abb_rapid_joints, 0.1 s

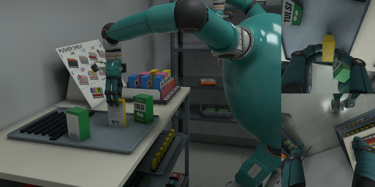R joints 113 83 -52 131 125 -103 -9, 310 -206 247, 0 -1 -100, 0 100 -1, 126, tips 0 -75 146, 12 74 147, -12 74 147. L joints 96 123 -88 108 -74 78 -59, 330 548 102, 0 1 -100, 44 -90 0, 29, tips 0 24 145, 12 -22 147, -12 -22 146. Torso joints 438. Base. Camera -387 1252 400, 63 -73 -27, -77 -64 -4
T_ROB_R: MoveAbsJ [113.2,83.1,-52.0,131.0,125.5,-103.4,-9.1], vmax, fine, tool0;
T_ROB_R: g_MoveTo 126.1;
T_ROB_R: Set_thumb [0.0,-74.9,145.6];
T_ROB_R: Set_index [11.5,73.6,146.7];
T_ROB_R: Set_middle [-11.5,73.6,146.7];
T_ROB_L: MoveAbsJ [95.9,123.4,-87.9,108.3,-73.6,78.1,-59.5], vmax, fine, tool0;
T_ROB_L: g_MoveTo 29.0;
T_ROB_L: Set_thumb [0.0,23.7,145.3];
T_ROB_L: Set_index [11.5,-22.3,146.5];
T_ROB_L: Set_middle [-11.5,-22.4,146.5];
Set_torso [437.6];
Set_base [0.0,0.0,0.0];

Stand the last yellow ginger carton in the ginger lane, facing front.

T_ROB_L: MoveAbsJ [96.0,123.4,-87.6,108.3,-73.5,78.5,-59.5], vmax, fine, tool0;
T_ROB_L: g_MoveTo 23.3;
T_ROB_L: Set_thumb [0.0,24.7,145.2];
T_ROB_L: Set_index [11.5,-17.3,146.5];
T_ROB_L: Set_middle [-11.5,-17.4,146.5];
Set_base [0.0,0.1,0.0];
